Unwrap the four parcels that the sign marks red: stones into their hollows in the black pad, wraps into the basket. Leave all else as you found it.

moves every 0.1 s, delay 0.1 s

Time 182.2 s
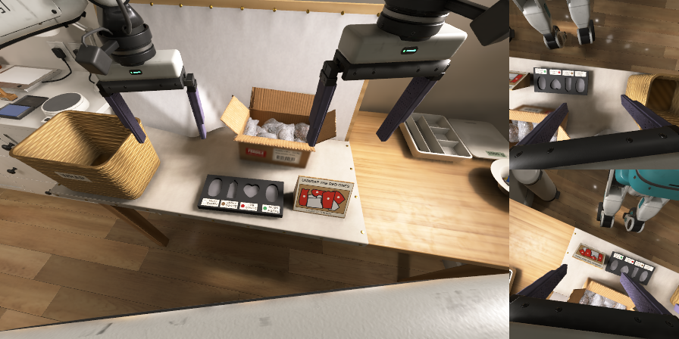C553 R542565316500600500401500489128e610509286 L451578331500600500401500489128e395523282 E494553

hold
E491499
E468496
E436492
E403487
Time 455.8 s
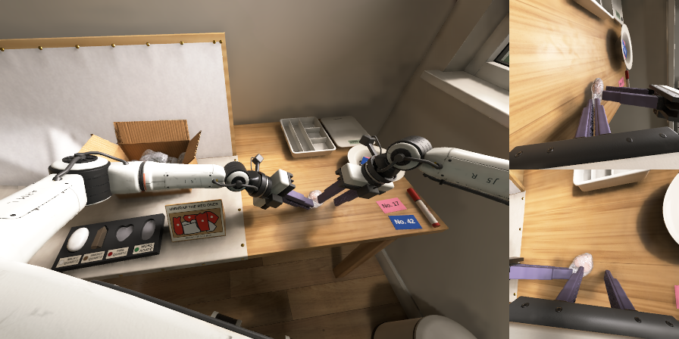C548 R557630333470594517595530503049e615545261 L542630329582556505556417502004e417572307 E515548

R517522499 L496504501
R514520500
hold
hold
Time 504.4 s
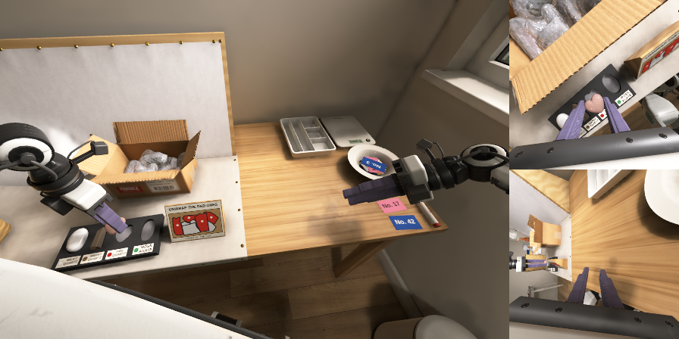C548 R563614324424564510564577492026e624552245 L407620305500600499592500462045e362534247 E515548

hold
hold
hold
L500504501500501500500
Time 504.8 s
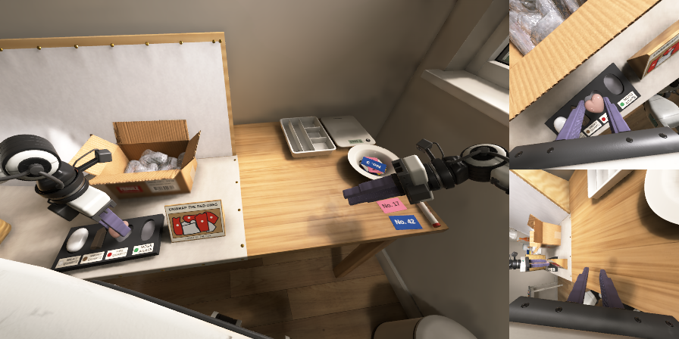C548 R563614324424564510564577492026e624552245 L406623305500600500592500462045e362534248 E515548

L500509501500502500500
L500510500
L500507500
L499506500
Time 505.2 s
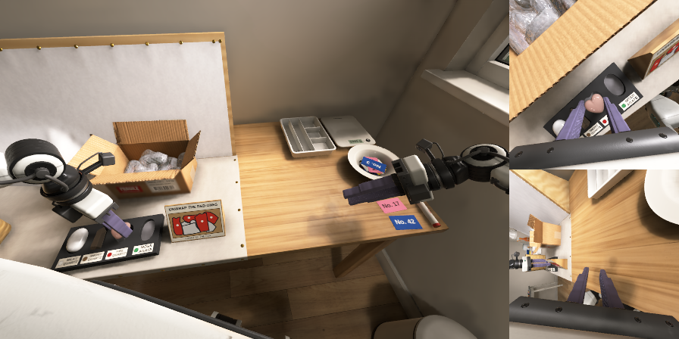C548 R563614324424564510564577492026e624552245 L406626305500600500592500460045e362534249 E515548

L500506500
hold
hold
hold
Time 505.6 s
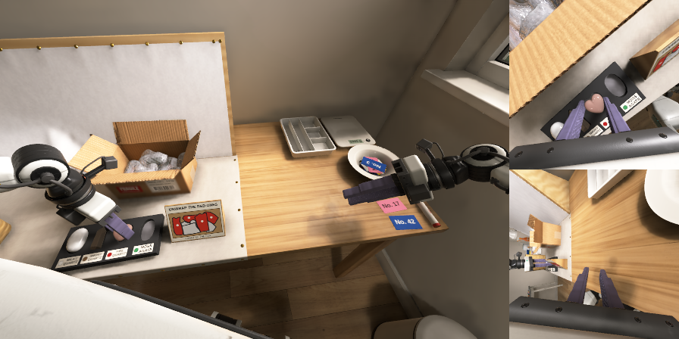C548 R563614324424564510564577492026e624552245 L406629305500600500592500460045e362534250 E515548

L500500500500500500512
hold
hold
hold
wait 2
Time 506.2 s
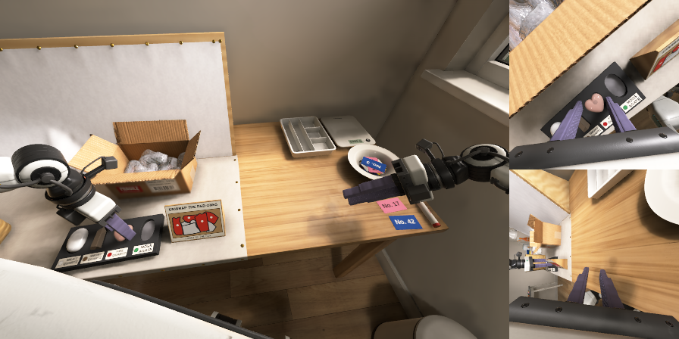C548 R563614324424564510564577492026e624552245 L406629305500600500592500460057e362534250 E515548

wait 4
L500496500
L500487500
L500476501501503500483
L501465502501509501500
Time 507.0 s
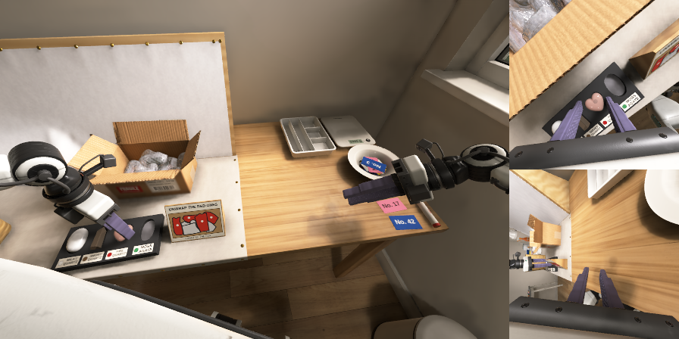C548 R563614324424564510564577492026e624552245 L406626305500600500592500460057e362534249 E515548

L502456504502515502500
L503451505503518503500e499502494
L503450506504520504500e500505499
L503450508504521504500
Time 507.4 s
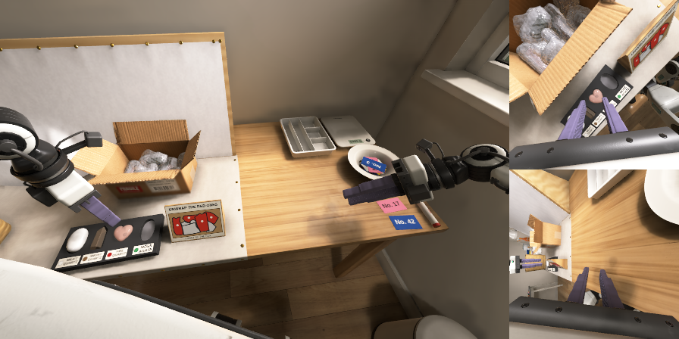C548 R563614324424564510564577492026e624552245 L407608307498600504582504443040e362534245 E515548

L503457516504522503500
L503469529504522503500
L503485542503520503500
L502500549503517503500
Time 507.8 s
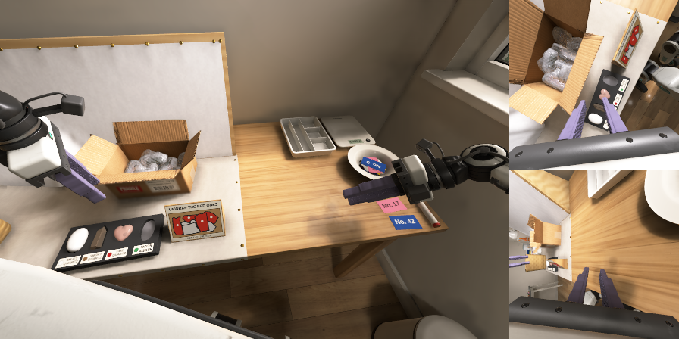C548 R563613324424564510564577492026e624552245 L408589314495599513559513420040e362535250 E515548

L501509552503516502500
L501511552504515502500
L501512552504514502500
L500512553504514503500
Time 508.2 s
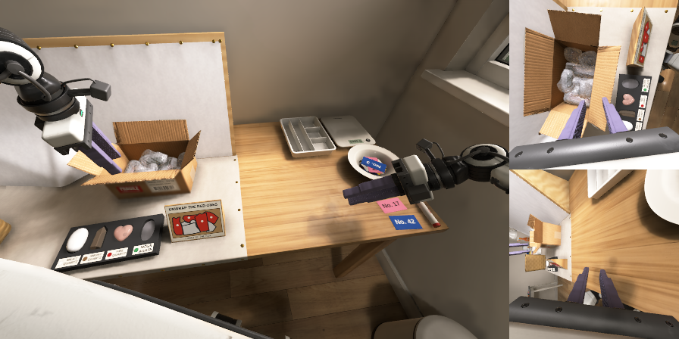C548 R563613324424564510564577492026e624552245 L409591336496598518537518409040e366537266 E515548

L500512549504514503500
L501510543503512502500e512502524
L500507530503508501500
L500503514
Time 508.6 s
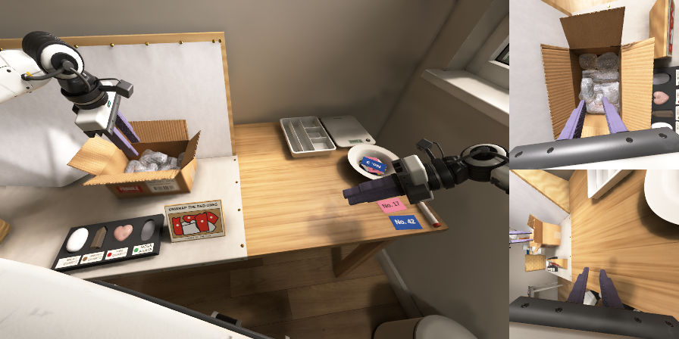C548 R563614324424564510564577492026e624552245 L409596357497598522517522404040e372539279 E515548

hold
hold
L499500500500500500500
hold
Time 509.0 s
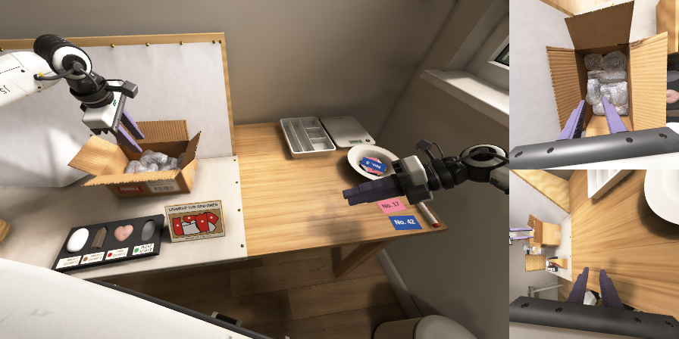C548 R563614324424564510564577492026e624552245 L409597361497597524514524404040e373539280 E515548

hold
L500500500499509501540
L501500499497519502540
L501500499496526503540
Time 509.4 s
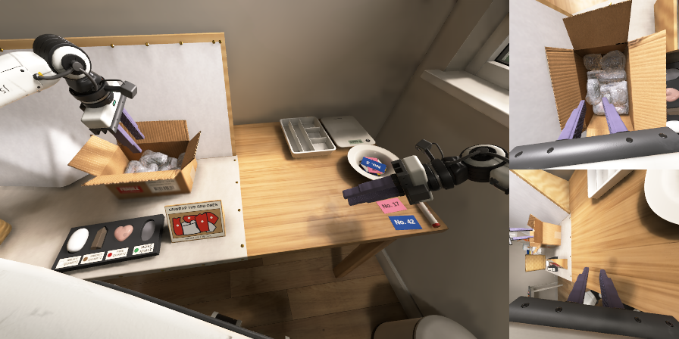C548 R563614324424564510564577492026e624552245 L409597361498597523508523403040e373539280 E515548

L501501500496529503540
L500501500496531503540
L500502500496531503520
L500502500496531503500
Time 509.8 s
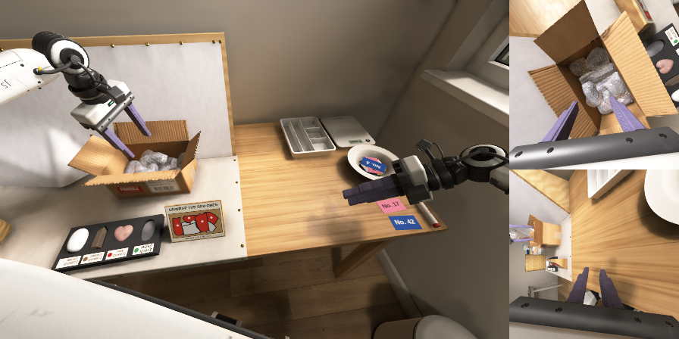C548 R563614324424564510564577492026e624552245 L409597361502598517466517408083e374540282 E515548

L500503500495531504515
L500506502496531504500
L499510503496531503500
L499514505496531503500e510499514
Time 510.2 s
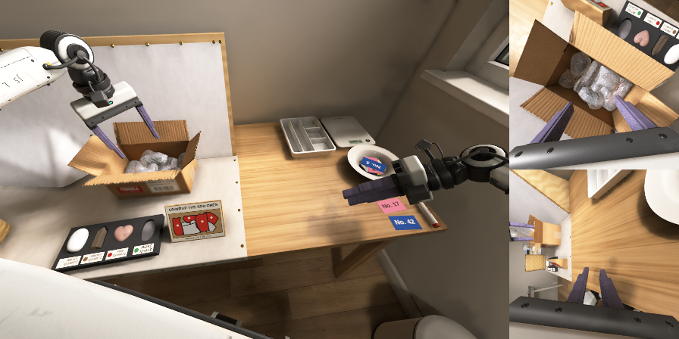C548 R563614324424564510564577492026e624552245 L409599361503600509426509433100e377540286 E515548

L500517506496531504500e512500515
L500515506496527503500
L499513505497522502500
L499508503499513502500
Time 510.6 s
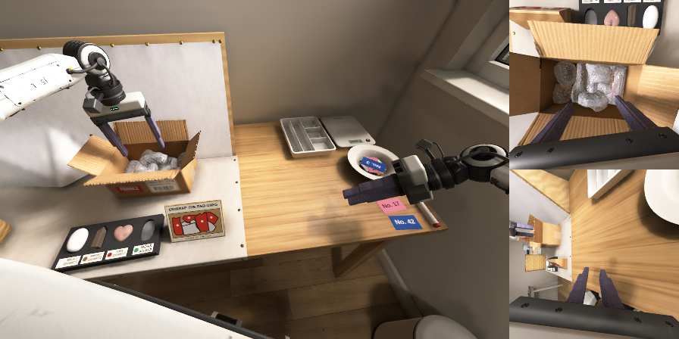C548 R562614324424564510564577492026e624552245 L409605363501600501404502472100e382541292 E515548

L500503501500504501500
hold
L500499500
hold
hold
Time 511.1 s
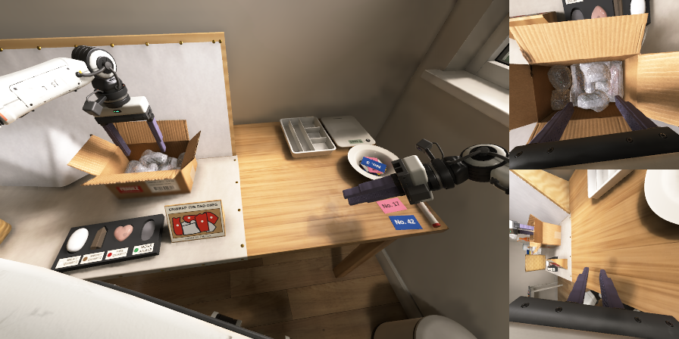C548 R563614324424564510564577492026e624552245 L409607364500600500401500483100e383541294 E515548

L500507502
L500515504
L500519503
L500518502
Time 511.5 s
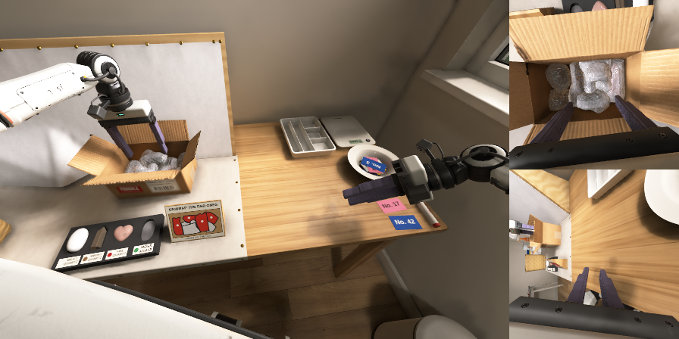C548 R563614324424564510564577492026e624552245 L409611365500600500402500483100e384542294 E515548

L500516501
L500515500
L500512500
L500510500
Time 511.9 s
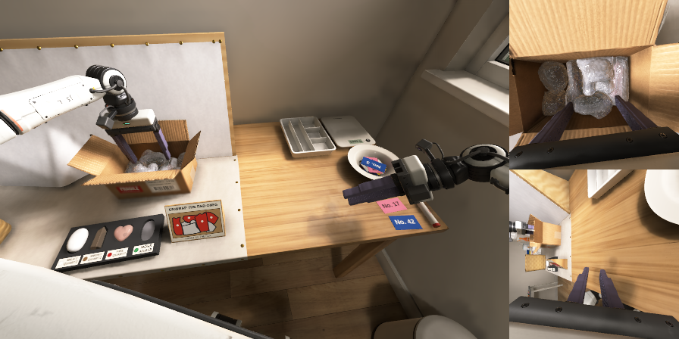C548 R563614324424564510564577492026e624552245 L409618365500600500402500483100e384545295 E515548

L500507500
hold
hold
L500502500500500500496
hold
